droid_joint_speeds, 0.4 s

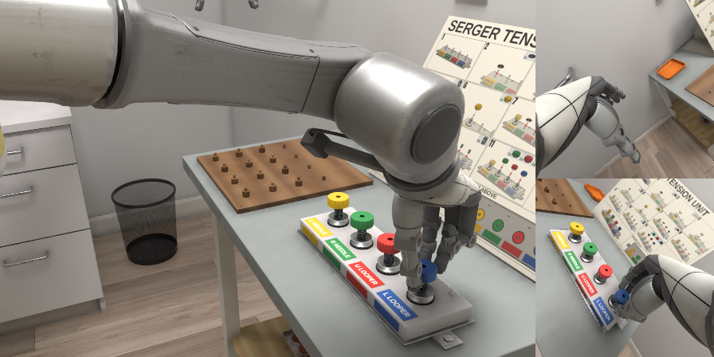R joints 93 89 -101 99 117 -38 -19, 651 -455 885, 0 -1 -100, 81 59 -1, 30, tips 15 27 134, 25 74 135, 7 74 135, -11 43 71. L joints 62 77 -23 123 79 -98 55, 584 338 1087, 0 0 -100, -100 0 0, 104, tips 9 10 133, 25 -112 135, 6 -113 135, -11 -113 131. Torso joints 572. Base. Camera 381 -900 1222, 20 89 -41, 97 -24 -4

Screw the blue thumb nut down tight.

[-0.33, -0.13, 0.51, -0.40, 0.45, -0.55, -1.02, 0.71, 0.000, 0.000, 0.000, 0.000, 0.000, 0.000, 0.000, 0.000, 0.000, 0.000, 0.000, 0.000, 0.00, 0.00, 0.00, 0.00, 0.00, 0.00, 0.00, 0.00, 0.000, 0.000, 0.000, 0.000, 0.000, 0.000, 0.000, 0.000, 0.000, 0.000, 0.000, 0.000, 0.000, 0.000, 0.000, 0.000]
